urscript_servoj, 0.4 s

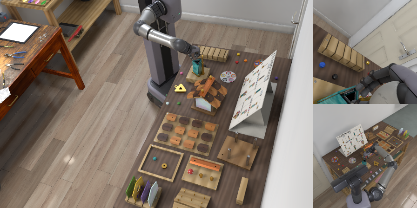R joints 123 56 55 76 -32 -76 -78, 513 -228 176, 1 5 -100, 6 100 5, 14, tips 12 26 105, 20 53 105, 5 52 105, -8 34 56. Torso joints 738. Base. Camera 1560 -1228 1527, -54 34 -77, 66 74 -13
servoj([2.1431, 0.9756, 0.9531, 1.3290, -0.5658, -1.3345, -1.3603])
rq_move(211)
set_thumb([0.012, 0.026, 0.105])
set_index([0.020, 0.053, 0.105])
set_middle([0.005, 0.052, 0.105])
set_ring([-0.008, 0.034, 0.056])
set_torso([0.738])
set_base([0.000, 0.000, 0.0000])

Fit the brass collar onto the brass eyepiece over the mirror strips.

servoj([2.1502, 0.9719, 0.9545, 1.3240, -0.5627, -1.3437, -1.3548])
set_middle([0.006, 0.052, 0.105])
set_base([0.000, 0.000, -0.0003])
